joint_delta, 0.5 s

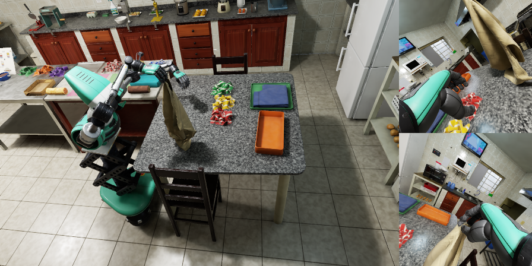R joints 148 8 -84 71 69 -89 75, 562 56 1321, 48 8 -88, 87 -20 45, 0, tips 16 48 121, 29 54 125, 4 54 125, -13 50 121, -28 51 109. L joints 95 85 -72 82 145 -60 -64, 559 404 1027, 34 -38 -86, -56 66 -51, 49, tips 15 -15 124, 21 -79 125, 4 -79 125, -13 -80 122, -27 -82 109. Torso joints 175. Base. Camera 1069 -1245 2109, -19 71 -68, 98 14 -13

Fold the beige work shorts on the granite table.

R501500500500500500500500t504528483i490483491m501490495r500500500l500500500 L500500500500500500500501t500499500i500500500m500500500r500501500l500500500 B500500500
